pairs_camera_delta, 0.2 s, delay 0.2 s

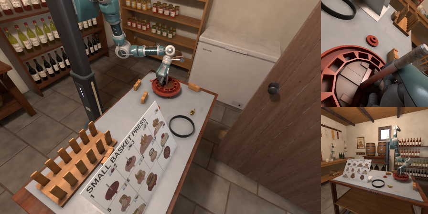R 20 -174 1109, -6 69 72, -45 63 -64, 8, tips 17 31 106, 18 63 107, 7 45 63, -11 43 56, -22 42 51. Base. Camera 1549, 8 -69 -72

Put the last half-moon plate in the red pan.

position x=-2 y=-25 z=-22 rotation rx=+0.1 ry=-0.5 rz=-0.6 grip=+7 thumb thumb_x=-1 thumb_y=-5 thumb_z=+1 index index_x=-1 index_y=+5 index_z=+0 middle middle_x=+0 middle_y=-1 middle_z=+6 ring ring_x=+1 ring_y=-2 ring_z=+5 little little_x=+1 little_y=-3 little_z=+4 | base forward=+0 left=+0 turn_left=+0.0
